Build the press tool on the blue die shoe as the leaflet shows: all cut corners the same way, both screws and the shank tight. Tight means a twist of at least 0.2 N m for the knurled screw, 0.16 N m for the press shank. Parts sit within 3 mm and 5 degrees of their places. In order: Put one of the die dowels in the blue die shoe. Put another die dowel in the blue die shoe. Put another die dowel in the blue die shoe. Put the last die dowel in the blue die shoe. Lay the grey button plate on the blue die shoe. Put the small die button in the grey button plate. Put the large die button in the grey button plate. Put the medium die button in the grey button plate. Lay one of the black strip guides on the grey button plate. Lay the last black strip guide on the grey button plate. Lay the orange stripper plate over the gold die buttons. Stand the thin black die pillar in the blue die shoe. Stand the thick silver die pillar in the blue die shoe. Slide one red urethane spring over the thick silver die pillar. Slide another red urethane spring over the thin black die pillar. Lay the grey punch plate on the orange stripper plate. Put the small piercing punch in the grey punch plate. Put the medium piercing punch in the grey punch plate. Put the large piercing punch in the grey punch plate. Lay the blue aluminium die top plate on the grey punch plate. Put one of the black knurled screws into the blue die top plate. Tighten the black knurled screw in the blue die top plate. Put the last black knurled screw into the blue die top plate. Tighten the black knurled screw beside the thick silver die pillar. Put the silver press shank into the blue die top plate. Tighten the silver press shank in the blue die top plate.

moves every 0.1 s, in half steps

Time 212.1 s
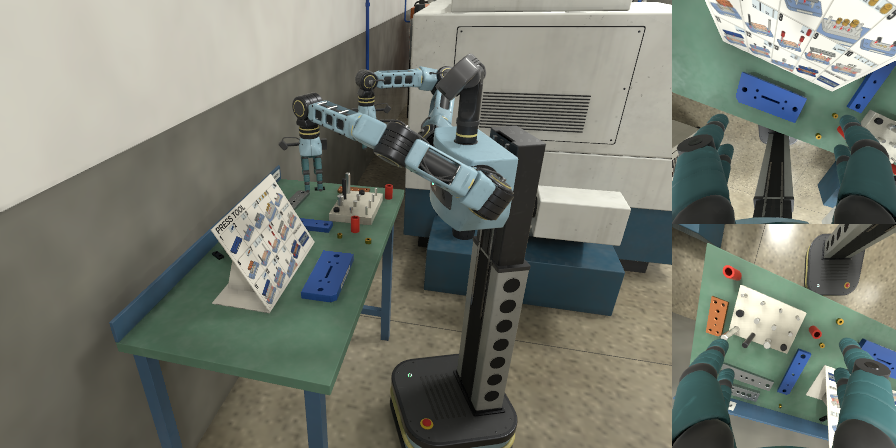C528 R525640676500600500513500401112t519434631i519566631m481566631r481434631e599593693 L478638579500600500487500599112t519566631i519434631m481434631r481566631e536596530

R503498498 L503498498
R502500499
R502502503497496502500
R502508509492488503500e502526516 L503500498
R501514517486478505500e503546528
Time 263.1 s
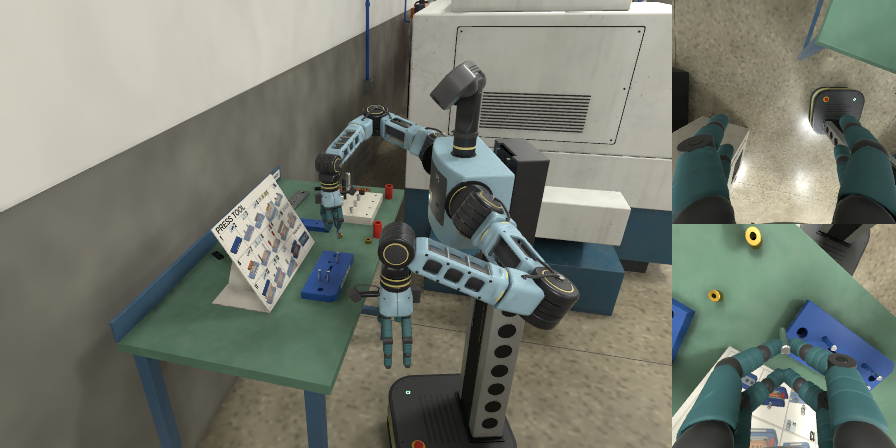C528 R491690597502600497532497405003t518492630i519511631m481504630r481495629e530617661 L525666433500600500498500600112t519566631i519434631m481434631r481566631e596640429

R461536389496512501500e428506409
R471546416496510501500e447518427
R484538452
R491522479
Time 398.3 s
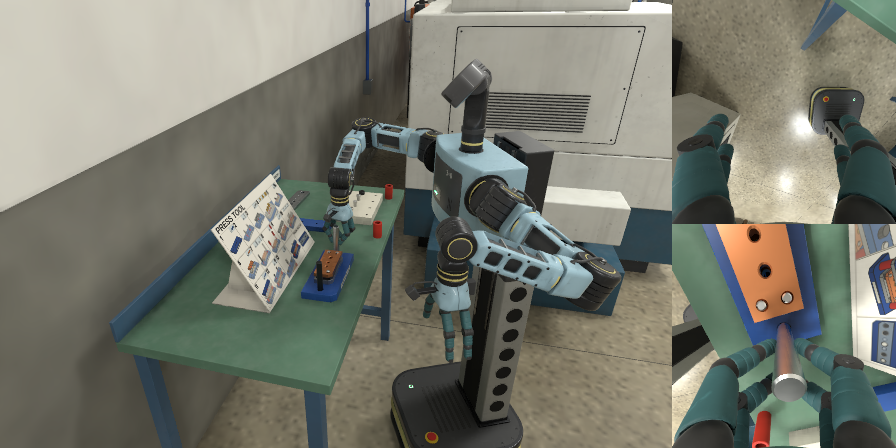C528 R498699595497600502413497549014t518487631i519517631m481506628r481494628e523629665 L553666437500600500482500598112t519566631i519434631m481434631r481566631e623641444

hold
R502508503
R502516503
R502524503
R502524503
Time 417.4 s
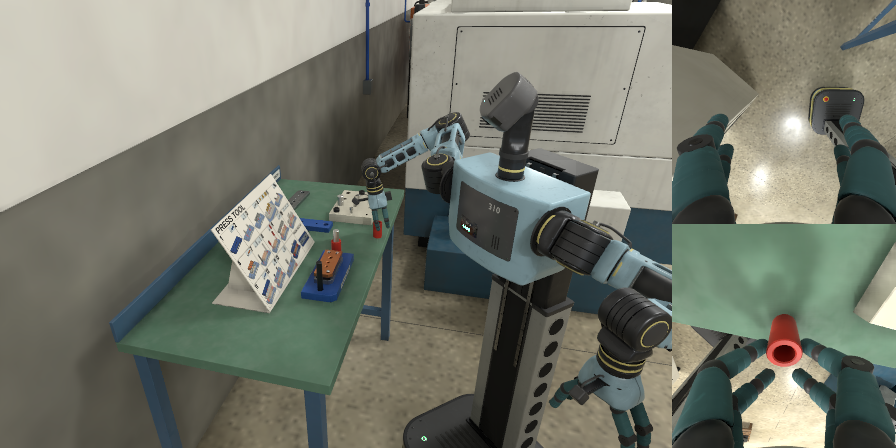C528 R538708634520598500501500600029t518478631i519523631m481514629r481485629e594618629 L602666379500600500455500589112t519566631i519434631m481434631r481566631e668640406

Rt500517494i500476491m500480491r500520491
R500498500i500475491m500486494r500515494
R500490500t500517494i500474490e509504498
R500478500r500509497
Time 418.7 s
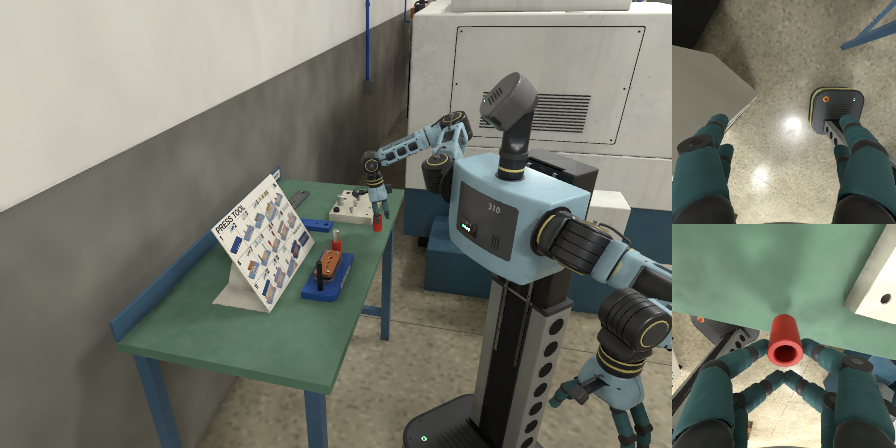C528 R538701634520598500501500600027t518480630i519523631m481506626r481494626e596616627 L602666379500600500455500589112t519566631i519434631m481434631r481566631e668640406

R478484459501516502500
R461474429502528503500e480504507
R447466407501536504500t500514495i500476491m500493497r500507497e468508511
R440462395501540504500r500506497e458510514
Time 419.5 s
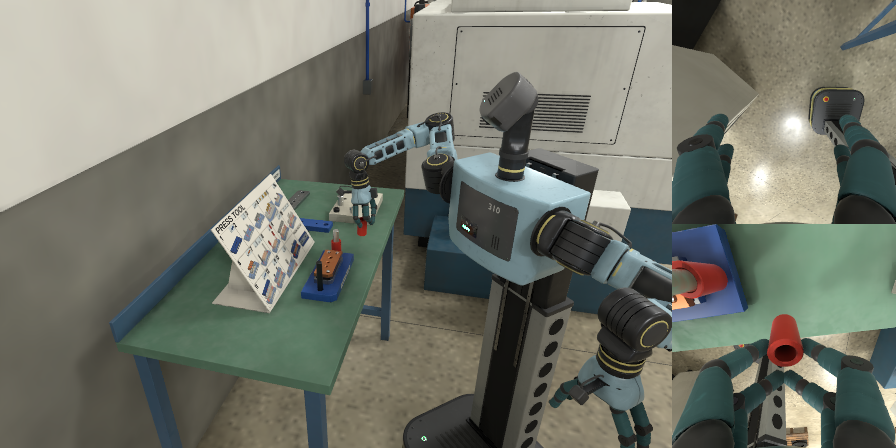C528 R520689604515599495540498591028t518480631i519523631m481506626r481494626e584618631 L602666379500600500455500589112t519566631i519434631m481434631r481566631e668640406

R439458388498544501500e409516509
R438460389498542501500e405520507
R437460387498542501500
R438462386497544500500
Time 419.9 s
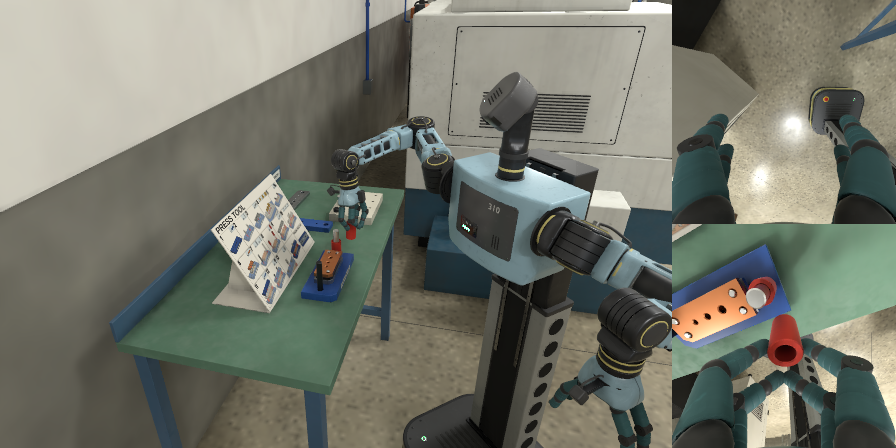C528 R510683585513599492562498579028t518480631i519523631m481506626r481494626e568621633 L602666379500600500455500589112t519566631i519434631m481434631r481566631e668640406

R438462386497544500500
R439462388497544500500
R439460388496544501500
R439460388496544501500
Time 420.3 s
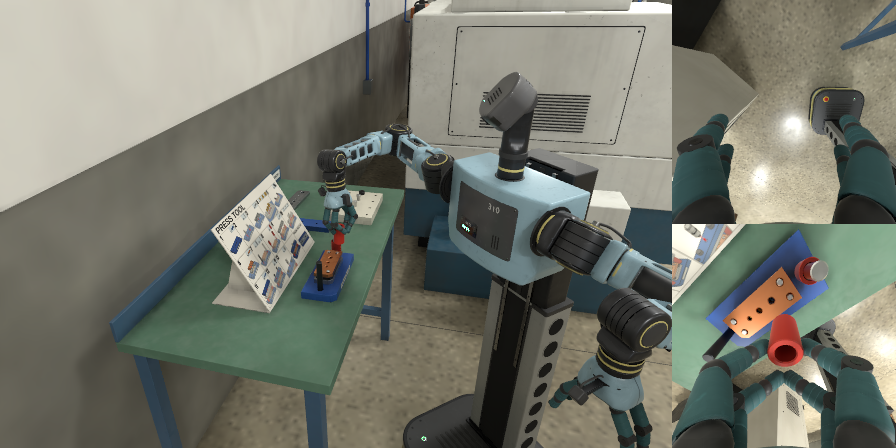C528 R499676566511599487580499561028t518480631i519523631m481506626r481494626e548625629 L602666379500600500455500589112t519566631i519434631m481434631r481566631e668640406

R439460388497544500500
R439464388497544500500
R439468388497544500500
R445484398497540500500
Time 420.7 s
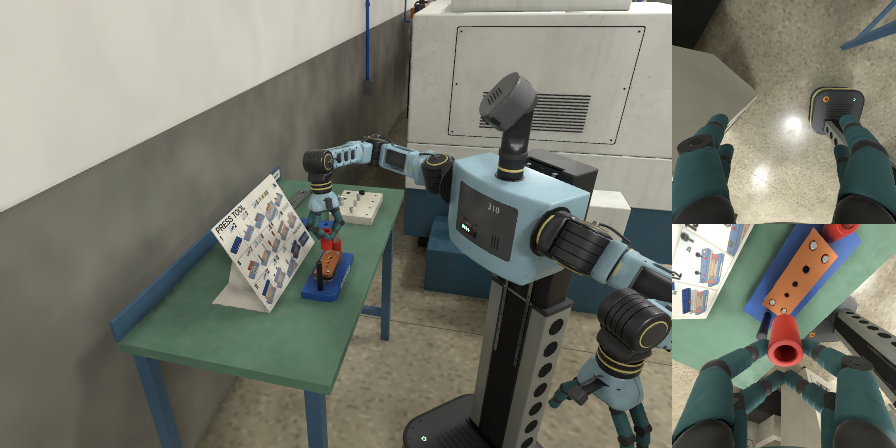C528 R488670547509598484592498539028t518480631i519523631m481506626r481494626e529631619 L602666379500600500455500589112t519566631i519434631m481434631r481566631e668640406

R458512419497532500500
R473526448497520500500
R488524474
R497512492498504501500
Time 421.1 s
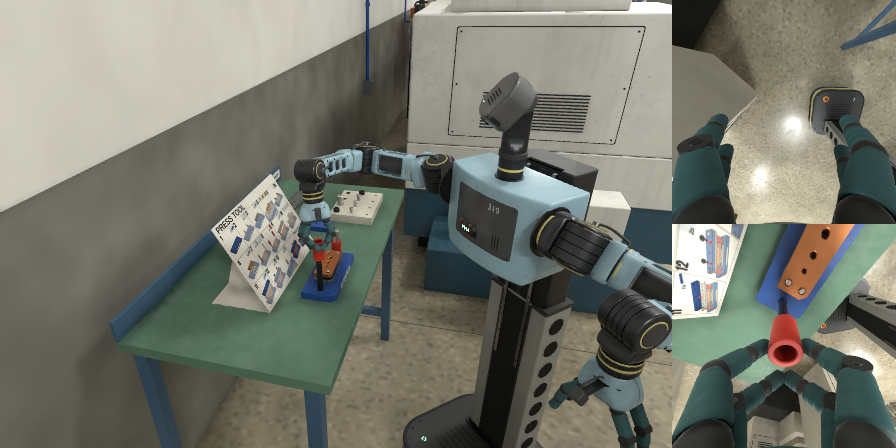C528 R483673538508598482596497528028t518480631i519523631m481506626r481494626e521634611 L602666379500600500455500589112t519566631i519434631m481434631r481566631e668640406

hold
hold
hold
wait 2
R502498503
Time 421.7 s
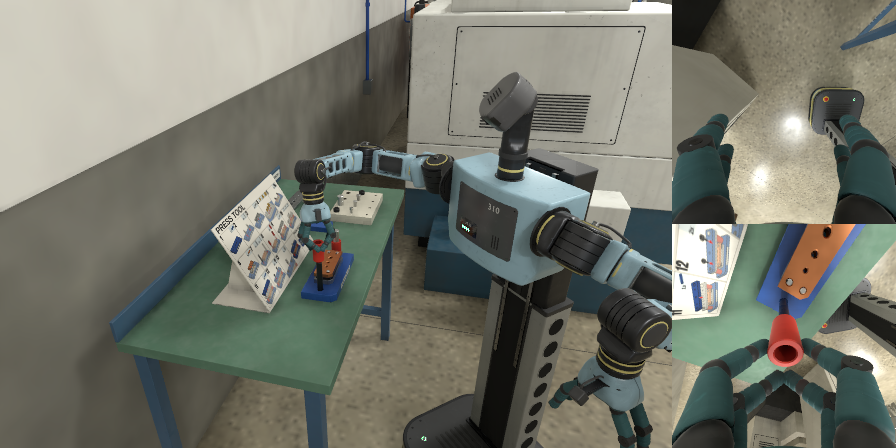C528 R483674538507598482596498527028t518480631i519523631m481506626r481494626e521634611 L602666379500600500455500589112t519566631i519434631m481434631r481566631e668640406

R504498505
hold
hold
hold
R500504503
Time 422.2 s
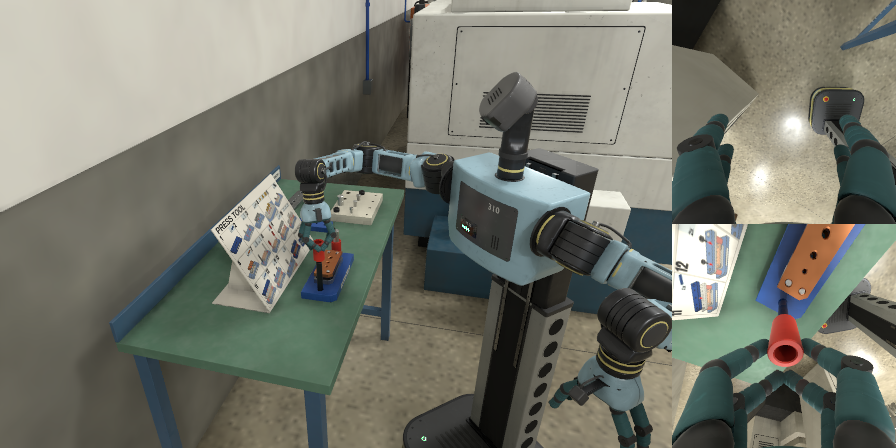C528 R484674539507598482596498527028t518480631i519523631m481506626r481494626e521634611 L602666379500600500455500589112t519566631i519434631m481434631r481566631e668640406

R500512503
R500518503
R501522502498500501500
R503532500
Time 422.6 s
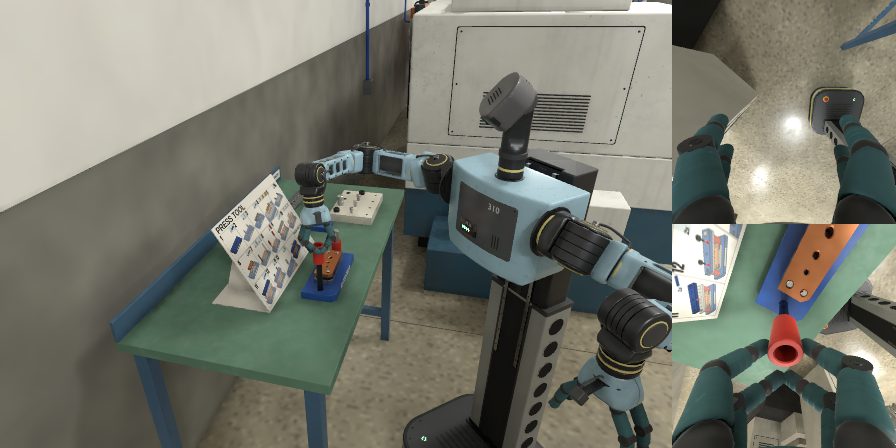C528 R483677539507598482596498527028t518480631i519523631m481506626r481494626e522635611 L602666379500600500455500589112t519566631i519434631m481434631r481566631e668640406

R503544500
R501560502
R501570502
R501578502e501506502
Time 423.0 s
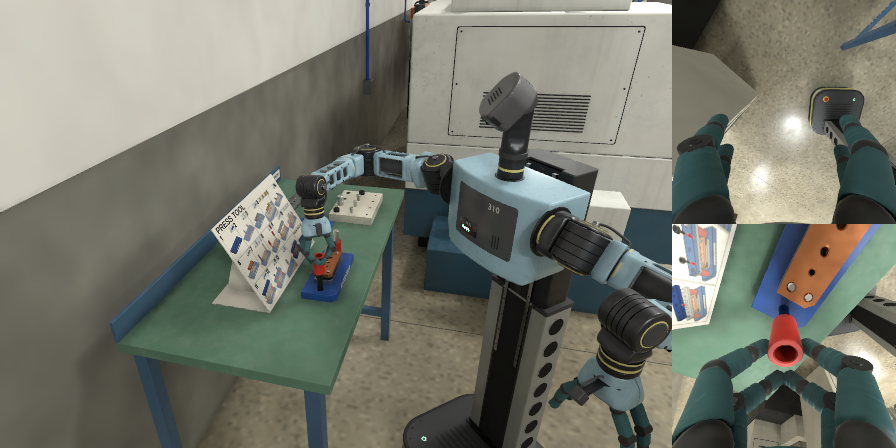C528 R483685539507598481596498527028t518480631i519523631m481506626r481494626e522637612 L602666379500600500455500589112t519566631i519434631m481434631r481566631e668640406

R502580503e503510500
R502576503e502512499
R504570502e500516497
R504548502e498508497
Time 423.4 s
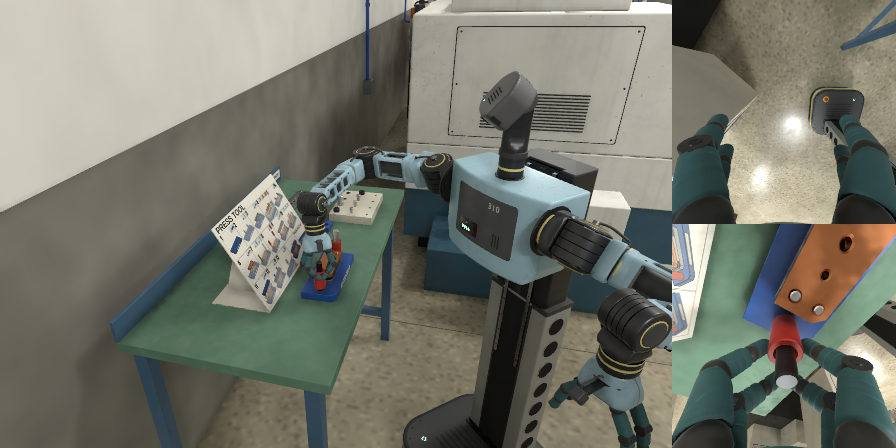C528 R483699539507598481596498527028t518480631i519523631m481506626r481494626e523638612 L602666379500600500455500589112t519566631i519434631m481434631r481566631e668639406

hold
hold
R501502502
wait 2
R501500502t500506499i500488497m500497499r500503499
Rt500499500i500499500m500499500r500499500
R501498502t500498500i500502500m500502500r500498500
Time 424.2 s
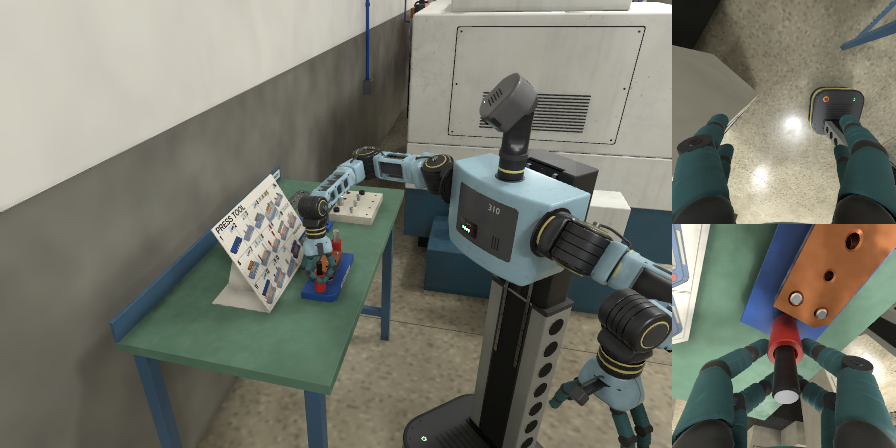C528 R483701539506598481596499527029t518479631i519524631m481506627r481493627e522639612 L602666379500600500455500589112t519566631i519434631m481434631r481566631e667640406

R501494502t500496500i500504500m500504500r500496500
R501470502t500490500i500510500m500517502r500485502
R501440502t500478500i500523499m500531504r500470504
R501410502t500482500i500518500m500531504r500470504
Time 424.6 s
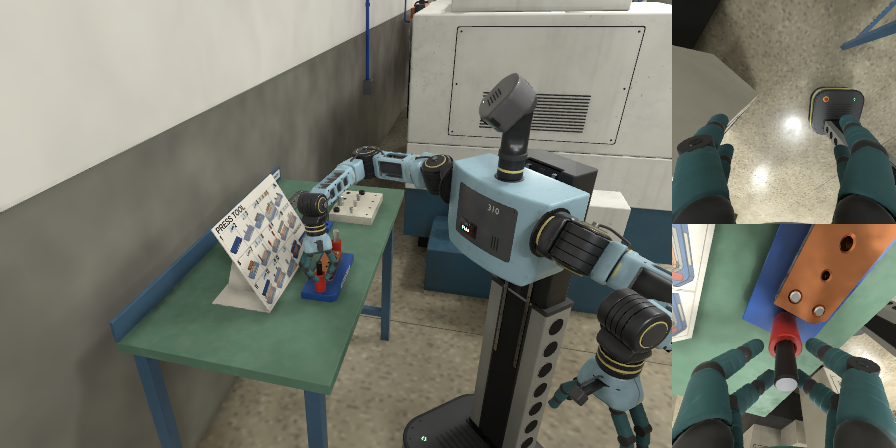C528 R483697539506598481596499527050t518468631i519534631m481520629r481480629e523638612 L602666379500600500455500589112t519566631i519434631m481434631r481566631e667640406

R501394502i500510500m500523502r500477502
R501386502
R501386502m500506500r500494500
R503398500
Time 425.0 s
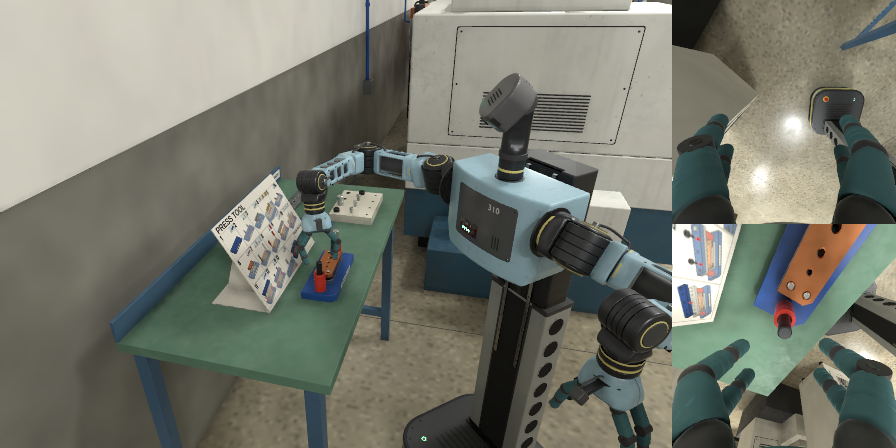C528 R483682539506598481596499527071t518457631i519544631m481542631r481458631e522635612 L602666379500600500455500589112t519566631i519434631m481434631r481566631e667640406

R503418500
R503448500r500499500
hold
hold
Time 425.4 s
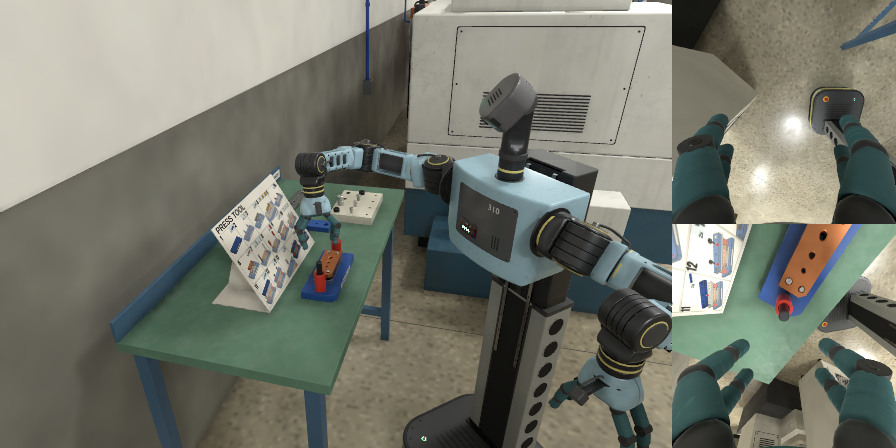C528 R483669539506598481596499527071t518456631i519544631m481543631r481457631e521633611 L602666379500600500455500589112t519566631i519434631m481434631r481566631e667640406

hold
hold
B501498497
B504491489
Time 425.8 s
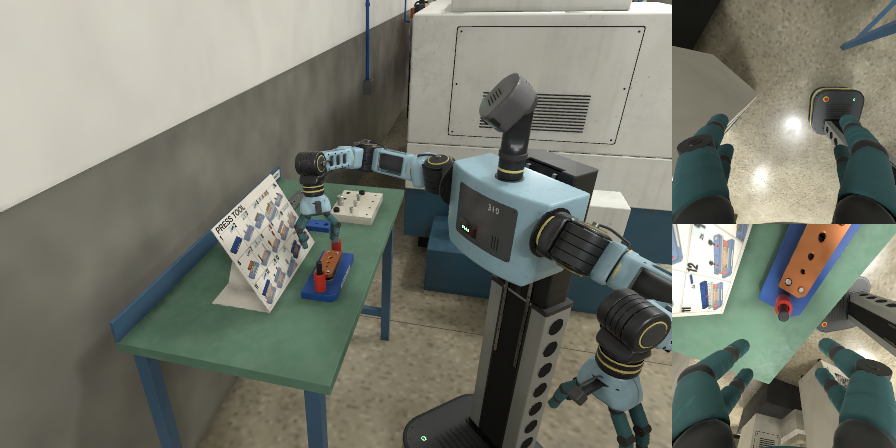C528 R483668539506598481596499527071t518456631i519544631m481543631r481457631e521633611 L601666379500600500455500589112t519566631i519434631m481434631r481566631e667640406

B509480476
B514468463
B518458452
R493504510 B521450442
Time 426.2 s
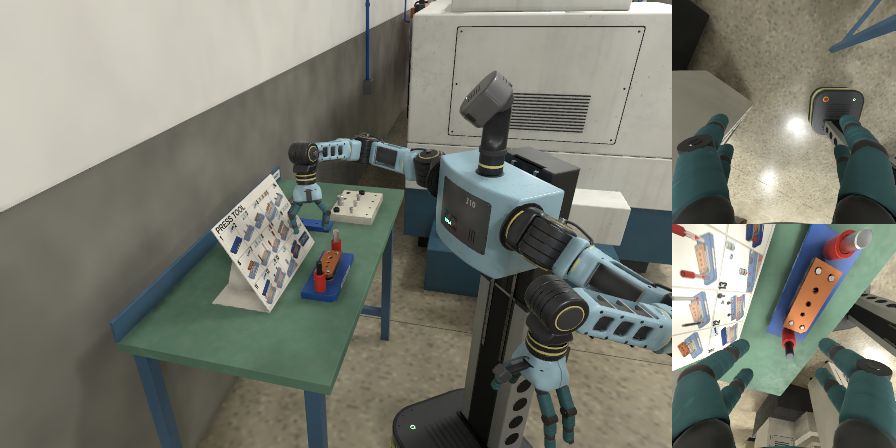C528 R475669564504598481599499516071t518456631i519544631m481543631r481457631e521633628 L574666392500600500465500594112t519566631i519434631m481434631r481566631e646640410

B523443434
B524439429
B525436426
B525436425
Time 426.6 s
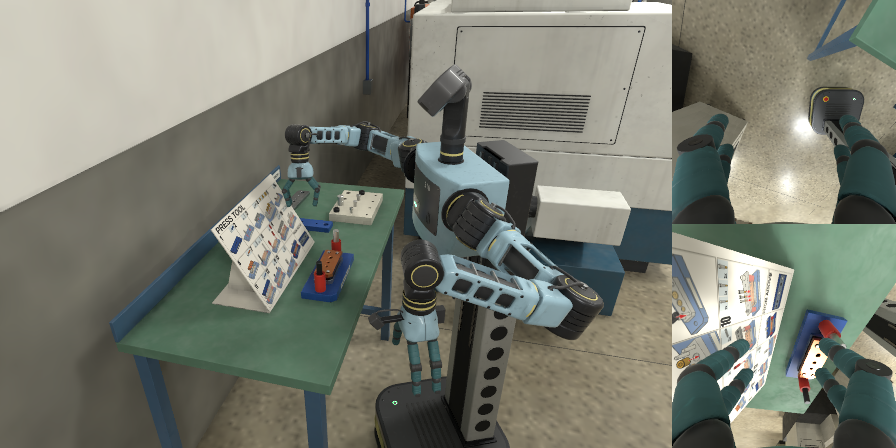C528 R467668610500598480600499495071t518456631i519544631m481543631r481457631e524633662 L528666421500600500485500599112t519566631i519434631m481434631r481566631e605640424

B525437427
B524441432
B522447439
B519455447
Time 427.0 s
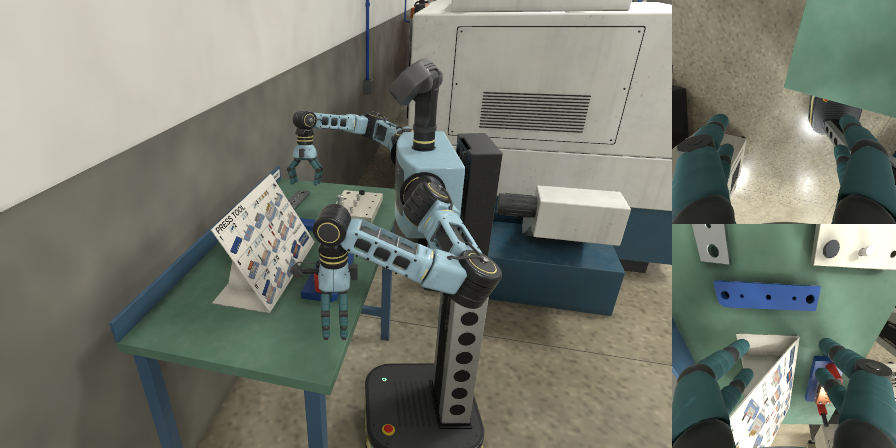C528 R468669655497598480597499477071t518456631i519544631m481543631r481457631e535633695 L493666458500600500504500600112t519566631i519434631m481434631r481566631e567640446

B515464457
B511474469
B506485483
hold
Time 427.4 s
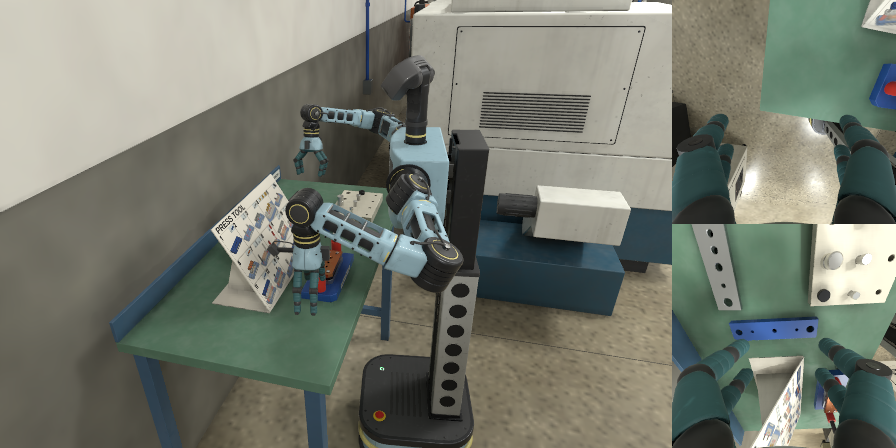C528 R471669672495598480595499469071t518456631i519544631m481543631r481457631e543633710 L481666474500600499512501599112t519566631i519434631m481434631r481566631e551640459

hold
hold
hold
hold
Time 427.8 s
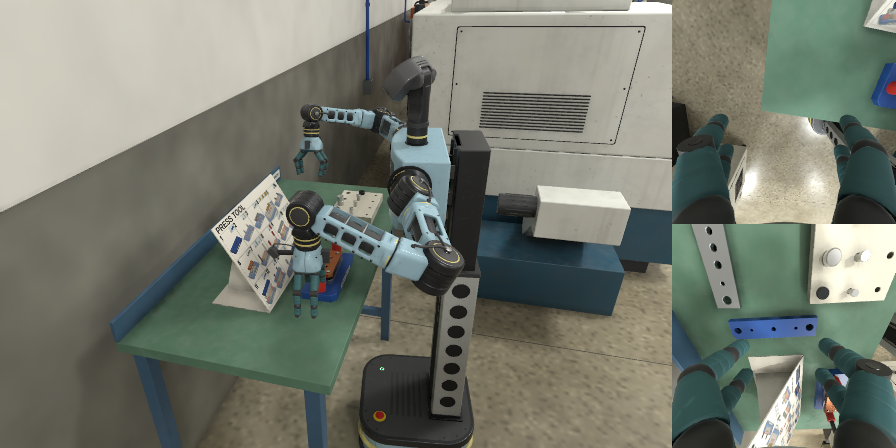C528 R471668671495598481595499469071t518456631i519544631m481543631r481457631e542633710 L481666472500600500512500599112t519566631i519434631m481434631r481566631e550640459

hold
hold
hold
hold
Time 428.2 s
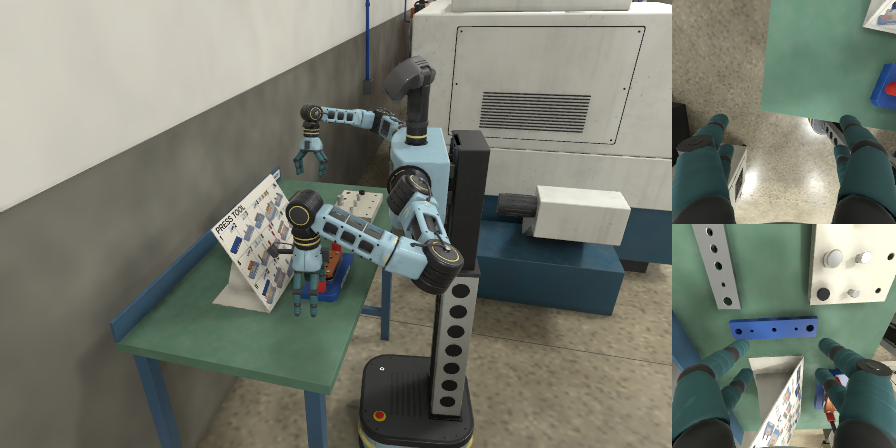C528 R471668671495598481595499469071t518456631i519544631m481543631r481457631e542633710 L481666473500600500512500599112t519566631i519434631m481434631r481566631e550640459

hold
hold
R490520523503500500500
R478542544506500498500
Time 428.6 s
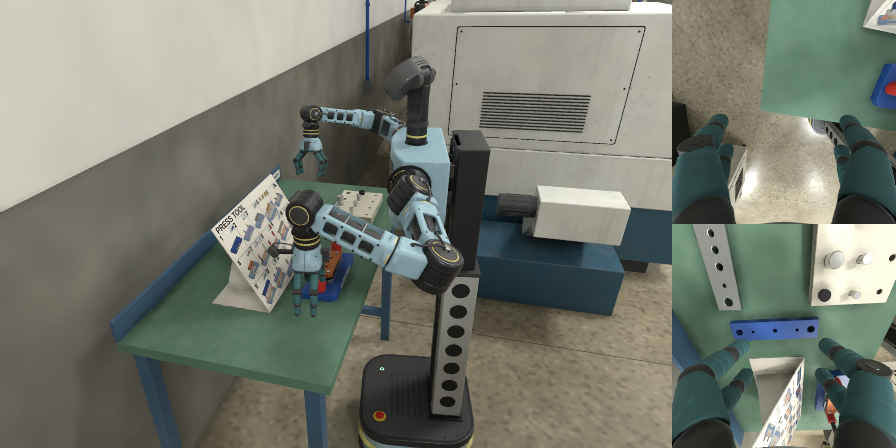C528 R470670673495598481595499469071t518456631i519544631m481543631r481457631e542633710 L481666473500600500512500599112t519566631i519434631m481434631r481566631e550640459

R465566567510502497500
R458578577512502496500
R453584584513502497500
R453586586513502497500
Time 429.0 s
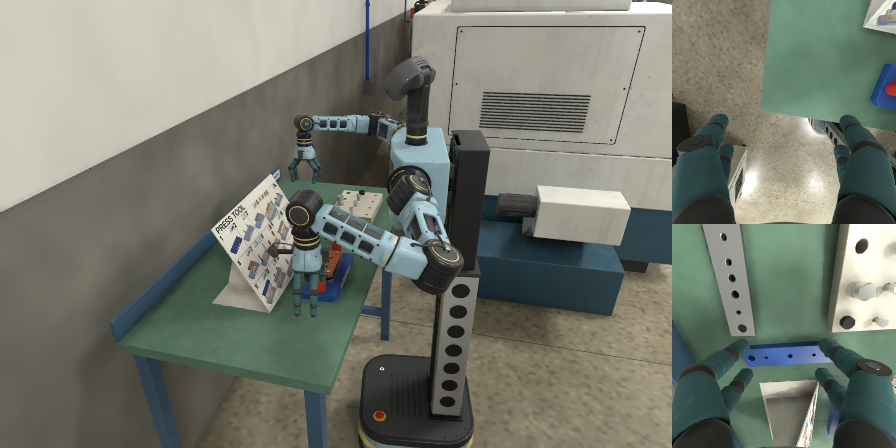C528 R463683686498599487595498468071t518456631i519544631m481544631r481456631e539636709 L481666473500600500512500599112t519566631i519434631m481434631r481566631e550640459

R454586588514502499500
R454588588514502499500
R454588585514502499500
R456588581514502499500
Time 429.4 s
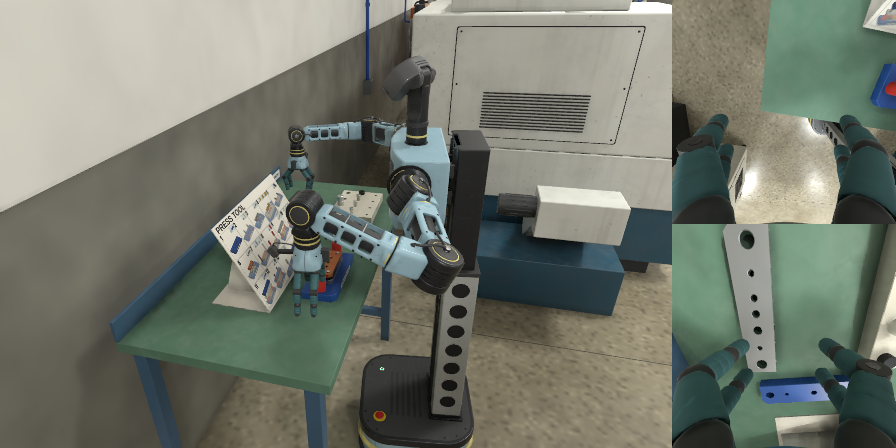C528 R455698700500600494595498467071t518456631i519544631m481544631r481456631e533640707 L481666473500600500512500599112t519566631i519434631m481434631r481566631e550640459

R463580571514500499500
R471568555513500500500
R484546532
R494522515
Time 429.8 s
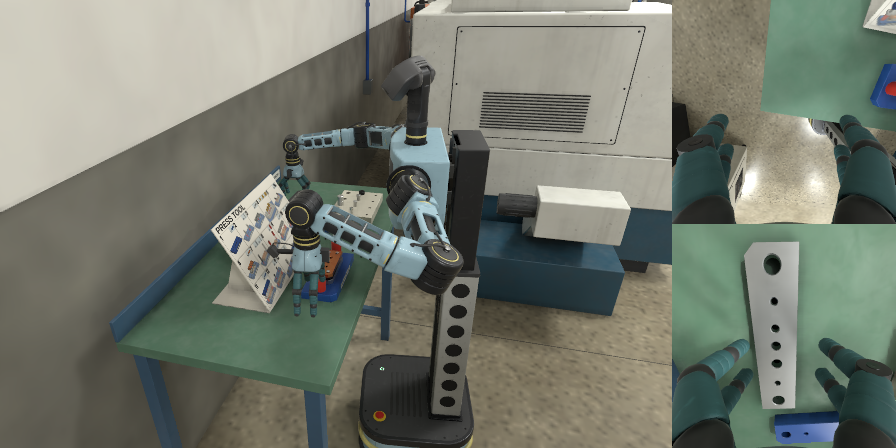C528 R450708709501600499595499467071t518456631i519544631m481544631r481456631e526644703 L481666473500600500512500599112t519566631i519434631m481434631r481566631e550640459

hold
hold
hold
hold
R493508500t500503500i500497500m500496500r500504500
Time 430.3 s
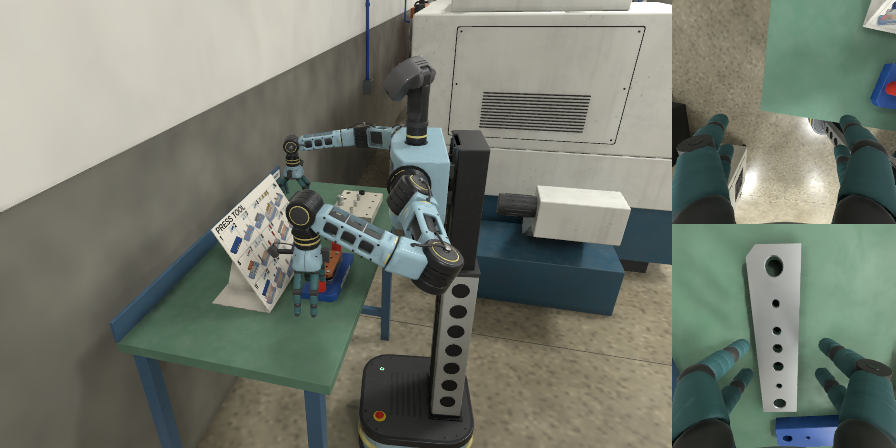C528 R450709709500600500594500467071t518456631i519544631m481544631r481456631e526644702 L481666473500600500512500599112t519566631i519434631m481434631r481566631e550640459

R486518498t500508500i500488500m500488500r500512500
R486534498t500503500i500495500m500495500r500505500
R490544497500498500500t500499500i500500499m500501500r500499500
R496542498t500497500i500504500
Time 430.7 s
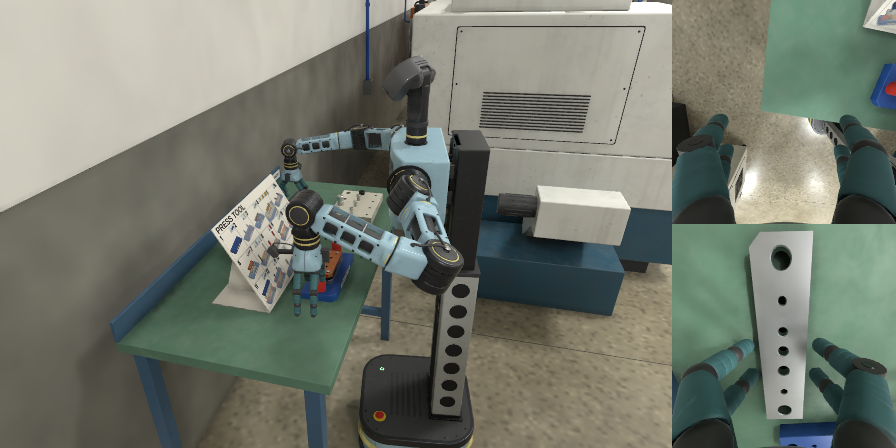C528 R448713709500600500595500467061t518460631i519538631m481537631r481463631e523646700 L481666473500600500512500599112t519566631i519434631m481434631r481566631e550640459

R500530500i500503500
R502516499
hold
R503502500
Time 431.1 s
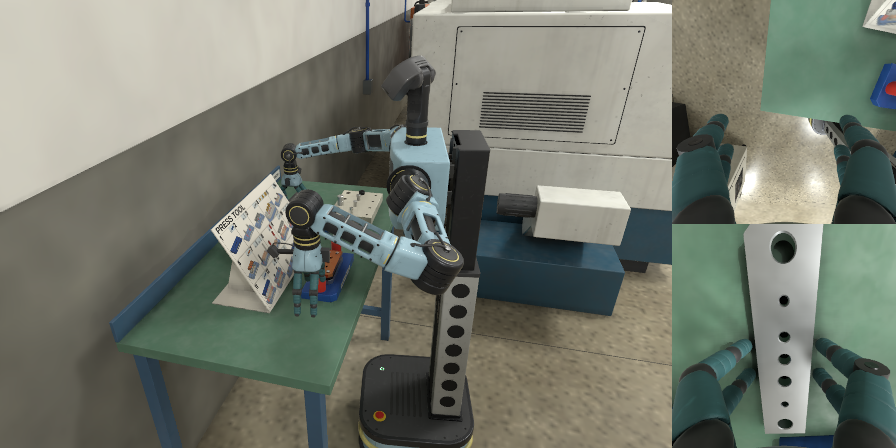C528 R447717709500600500595500468065t518459631i519541631m481541631r481459631e522648699 L481666473500600500512500599112t519566631i519434631m481434631r481566631e550640459

hold
hold
Rt500511500i500490500m500490500r500510500
Rt500507499i500489499m500489499r500511499
Rt500503500i500497500m500496500r500504500
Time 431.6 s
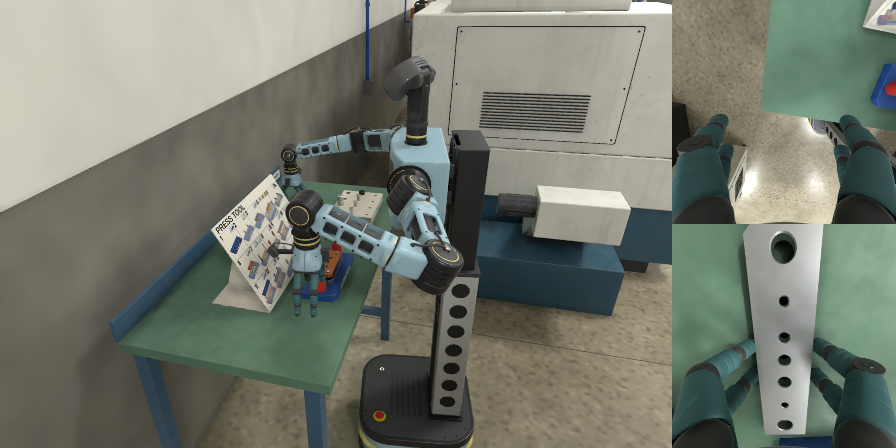C528 R447718709500600500595500468056t518464631i519536631m481536631r481464631e522648699 L481666473500600500512500599112t519566631i519434631m481434631r481566631e550640459

Rt500503500i500495500m500495500r500504500
Rt500515498i500479496m500479496r500521496
Rt500526493i500463488m500463488r500537488
Rt500530491i500457483m500457483r500543483
Rt500528491i500458483r500541483
R503492500t500526492i500460485m500460485r500539485
R503482500t500525493i500462486m500462486r500537486
R503468500t500524493i500463487m500463487r500536487
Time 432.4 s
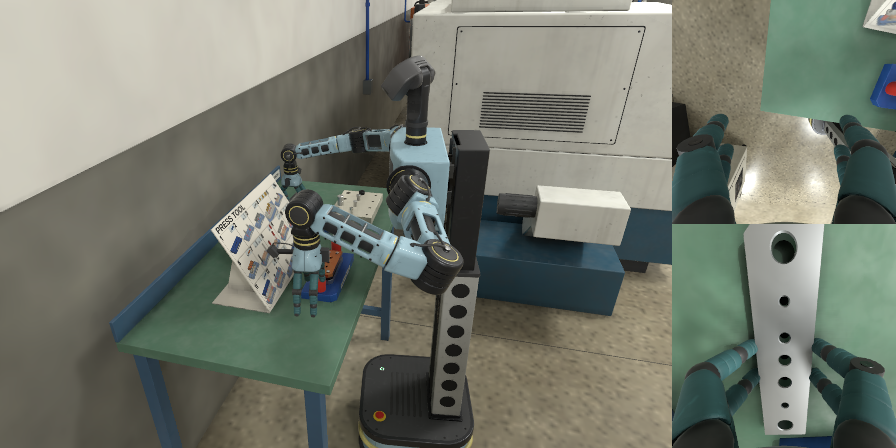C528 R447718709500600500595499468051t518467631i519534631m481534631r481467631e522648699 L481666473500600500512500599112t519566631i519434631m481434631r481566631e550640459

R503452500t500523494i500464488m500464488r500535488
R503448498r500534488
R504450495
hold
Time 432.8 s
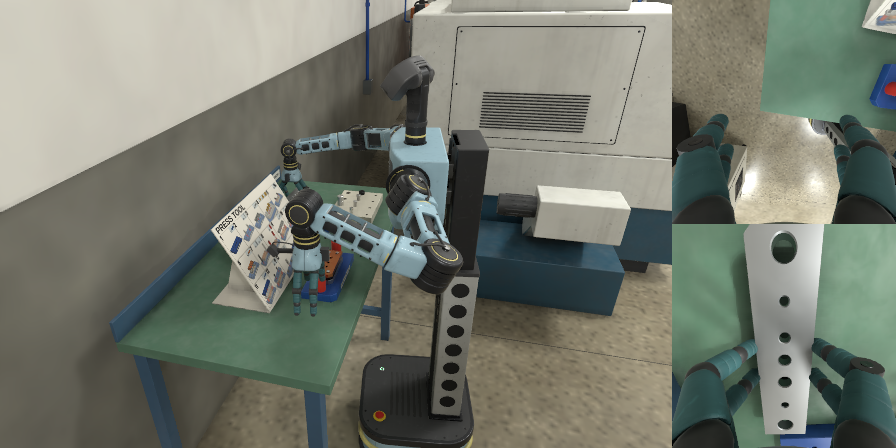C528 R447712709500600500595500468051t518467631i519534631m481535631r481467631e523645701 L481666473500600500512500599112t519566631i519434631m481434631r481566631e551640459

hold
Rt500522494i500465488m500465488r500534489
hold
hold
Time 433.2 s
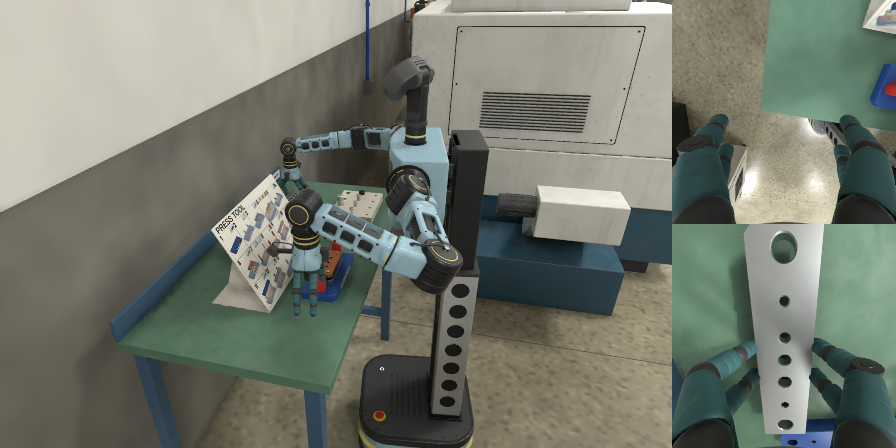C528 R447711709500600500595500468051t518467631i519534631m481535631r481467631e523645701 L481666473500600500512500599112t519566631i519434631m481434631r481566631e551640459

hold
hold
R504486495
hold
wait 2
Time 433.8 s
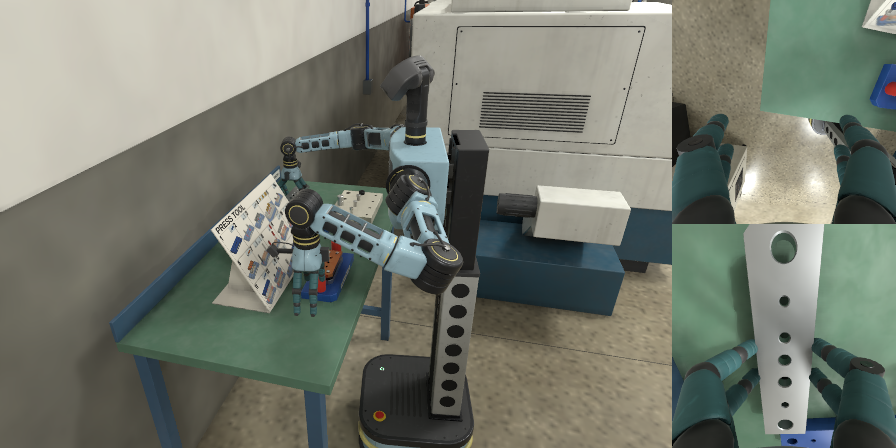C528 R447710709500600500595500468051t518467631i519534631m481535631r481467631e523645701 L481666473500600500512500599112t519566631i519434631m481434631r481566631e551640459

R505468486500488500500
R506448475500474500500
R505424464500460500500
R506414458500454500500
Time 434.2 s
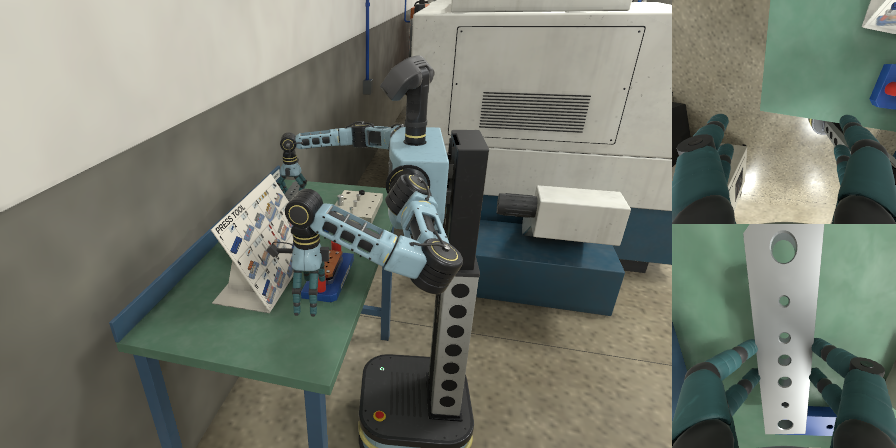C528 R448704705500600500598500483051t518467631i519534631m481535631r481467631e524643702 L481666473500600500512500599112t519566631i519434631m481434631r481566631e551640459

R506408455500450500500
R506406455500450500500
R506406455500450500500
R506406455500450500500
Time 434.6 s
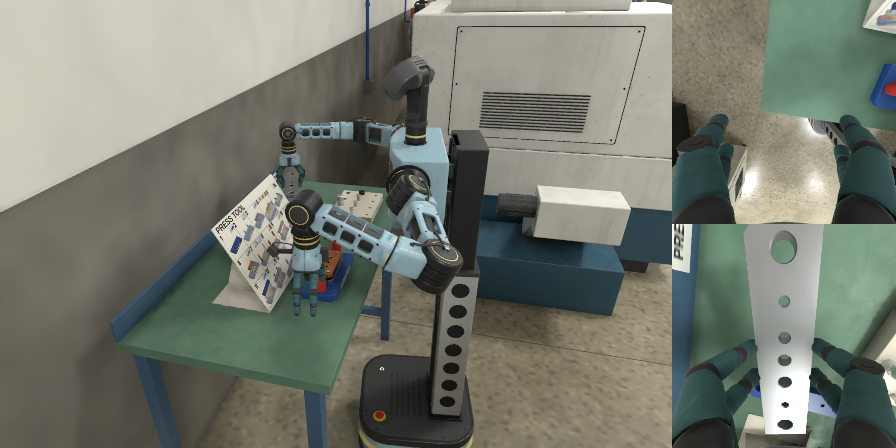C528 R448690698500600500599500511051t518467631i519534631m481535631r481467631e525639703 L481666473500600500512500599112t519566631i519434631m481434631r481566631e551640459

R506408455500448500500
R506406455500448500500
R506408455500448500500
R506408455500450500500e483472491
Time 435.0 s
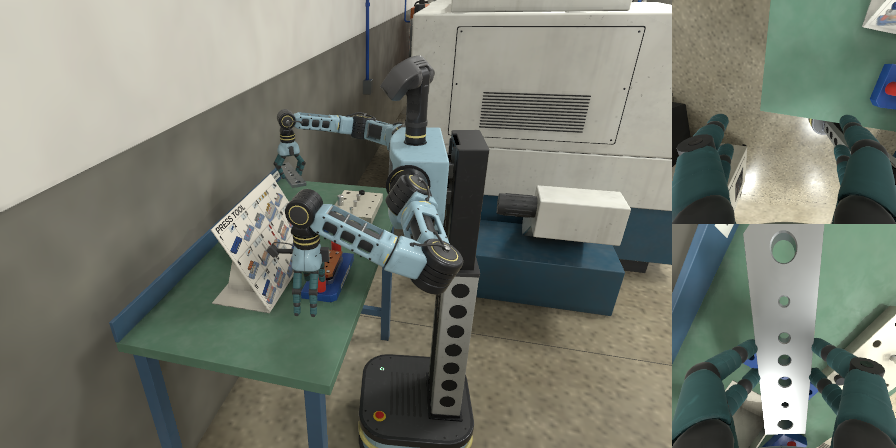C528 R448676691500600500591500540051t518467631i519534631m481535631r481467631e524635703 L481666473500600500512500599112t519566631i519434631m481434631r481566631e551640459

R506408455500450500500e483468491
R506408455499450498500e482470486
R506408455500448500500e478464484
R506408455500448500500e477460483
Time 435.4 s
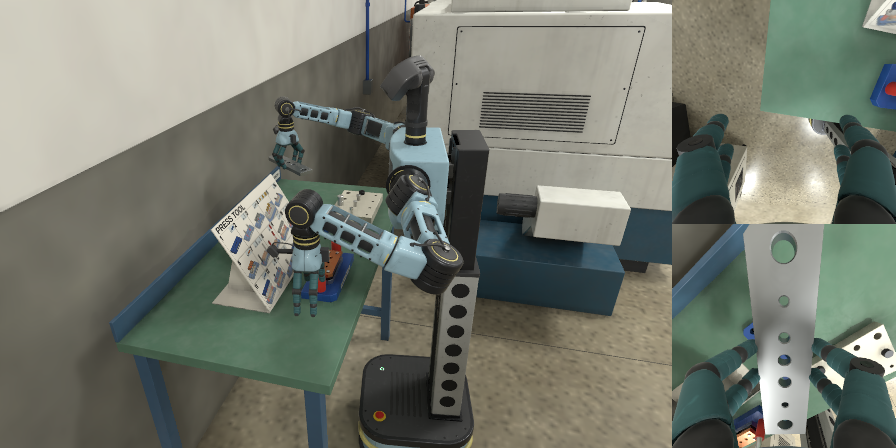C528 R449662684500600500576500565051t518467631i519534631m481535631r481467631e521630701 L481666473500600500512500599112t519566631i519434631m481434631r481566631e551640459

R506408455500448500500e481448482
R506410455500450500500e483444481
R506416455500450500500e487440480
R507426457500452500500e490442480
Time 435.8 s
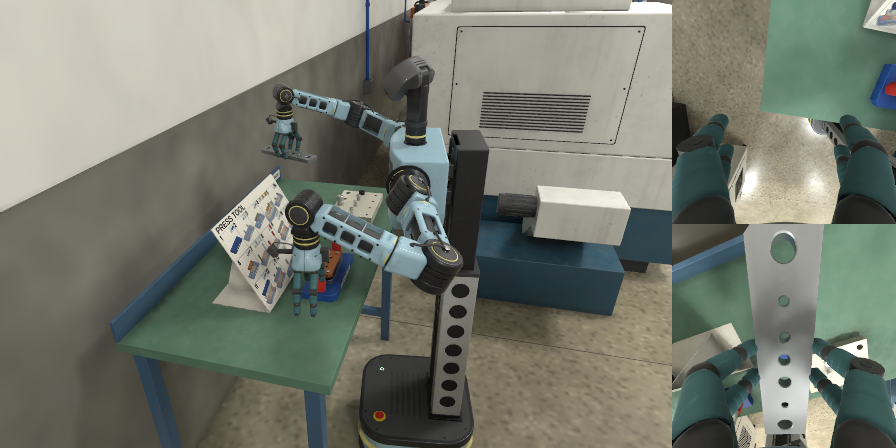C528 R449649677500600500553500585051t518467631i519534631m481535631r481467631e519622699 L481666473500600500512500599112t519566631i519434631m481434631r481566631e551640459

R506448462500458500500e492454483
R505468471500466500500e496472488
R504484482498478501500e494486492
Re496496495
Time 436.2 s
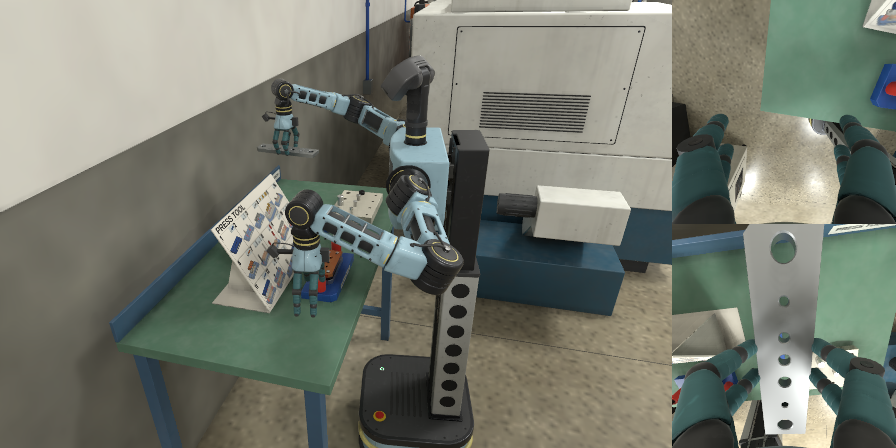C528 R449645672500600500536500593051t518467631i519534631m481535631r481467631e518616697 L481666473500600500512500599112t519566631i519434631m481434631r481566631e551640459

hold
R506490498500500500500
hold
hold
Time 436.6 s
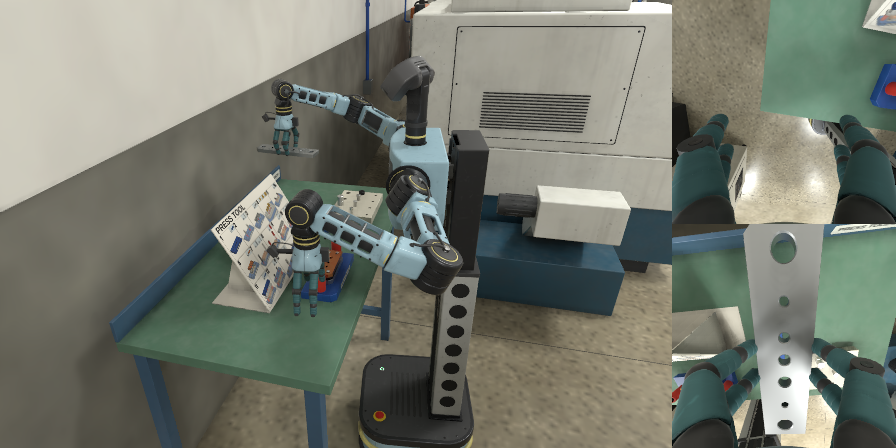C528 R449645672500600500535500594051t518467631i519534631m481535631r481467631e518616697 L481666473500600500512500599112t519566631i519434631m481434631r481566631e551640459

B498503501
B494512505
B487524510
B480536516
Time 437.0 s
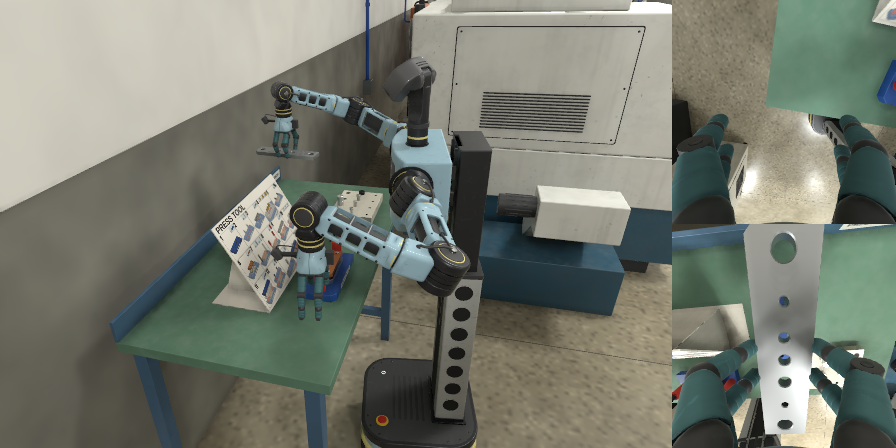C528 R449646668500600499534501594051t518467631i519535631m481535631r481467631e518616691 L483666469500600499511501599112t519566631i519434631m481434631r481566631e554641454

B474546520
B471553523
B469556524
B469555523
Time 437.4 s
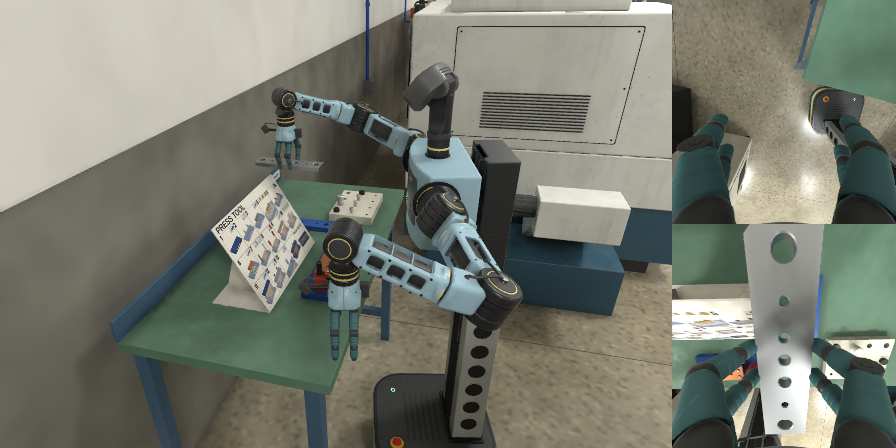C528 R455645632500600500527500596051t518467631i519534631m481535631r481467631e521616666 L503666436500600500503500600112t519566631i519434631m481434631r481566631e572641431

B472551521
R502492506 B476543518
B482532515
B489520509
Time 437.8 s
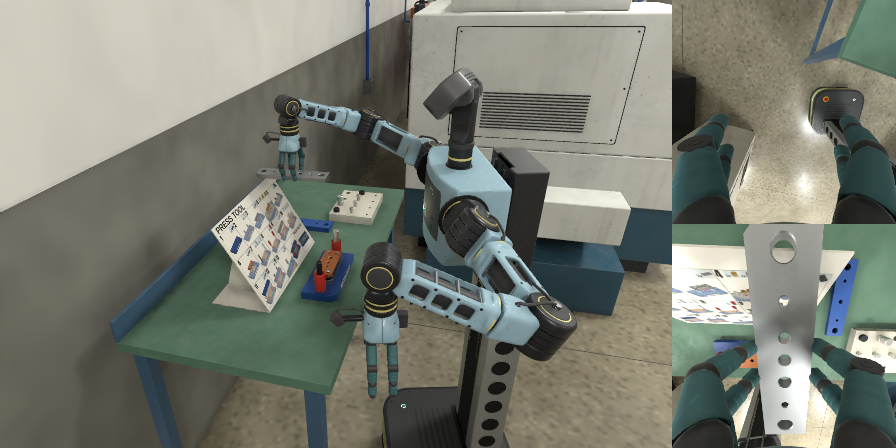C528 R460645608500600500523500597051t518467631i519534631m481534631r481467631e524616644 L518667415500600500499500600112t519566631i519434631m481434631r481566631e587640412

hold
hold
hold
hold
